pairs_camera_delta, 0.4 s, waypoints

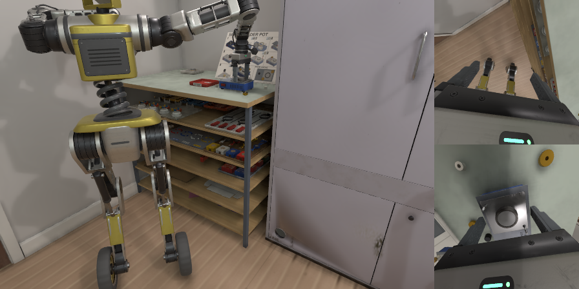R 122 -340 1345, 2 91 41, -58 34 -74, 97. L -479 -411 1316, 3 91 41, 97 -13 22, 110. Base. Camera 1156, -3 -91 -41

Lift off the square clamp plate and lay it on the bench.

R: position x=+0 y=+0 z=+0 rotation rx=+0.0 ry=+0.0 rz=-0.1 grip=-40 | L: position x=+0 y=+0 z=+0 | base forward=+0 left=+0 turn_left=+0.0
